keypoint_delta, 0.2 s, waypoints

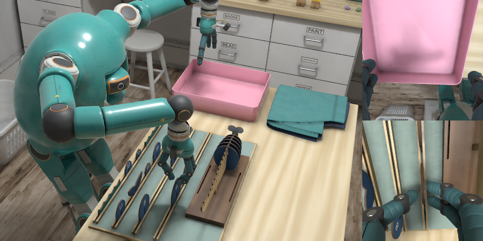R 24 953 1106, 0 100 2, 94 1 -33, 12, tips 0 -15 145, 12 14 147, -12 14 146. L 128 873 1728, 1 100 0, -34 0 -94, 126, tips 0 75 145, 12 -74 147, -12 -74 147. Base. Camera 1062, 2 57 82, 100 -4 0

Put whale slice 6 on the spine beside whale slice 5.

R500509500509501497491501503t500504500i500495500m500496500 L500500500 B500500500
